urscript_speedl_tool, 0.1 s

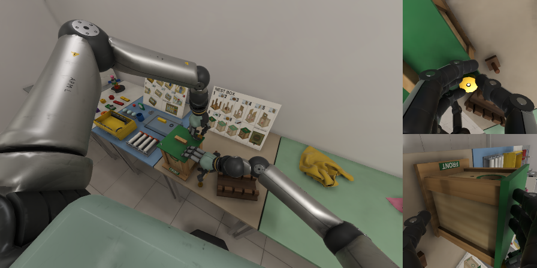R -40 586 345, -70 57 43, -49 -82 29, 109, tips 0 -64 145, 23 63 147, 0 63 146, -23 63 147. L -11 523 464, 0 100 1, 93 0 36, 16, tips 0 17 144, 23 2 143, 0 -17 146, -23 -12 146. Base. Head 20 48. Camera 729, 0 75 66, 100 0 0

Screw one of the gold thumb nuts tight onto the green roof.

speedl(in_tool([0.000, 0.000, 0.000, 0.00, 0.00, 0.00]), a=5) # right
rq_move(64) # right
set_thumb([0.000, 0.000, 0.000]) # right
set_index([0.000, 0.000, 0.000]) # right
set_middle([0.000, 0.000, 0.000]) # right
set_ring([0.000, 0.000, 0.000]) # right
speedl(in_tool([-0.003, 0.006, -0.002, -0.02, 0.01, 0.57]), a=5) # left
rq_move(252) # left
set_thumb([0.000, 0.000, 0.000]) # left
set_index([0.000, 0.000, 0.000]) # left
set_middle([0.000, 0.000, 0.000]) # left
set_ring([0.000, 0.000, 0.000]) # left
set_base([0.000, 0.000, 0.00])
set_head([0.00, 0.00])
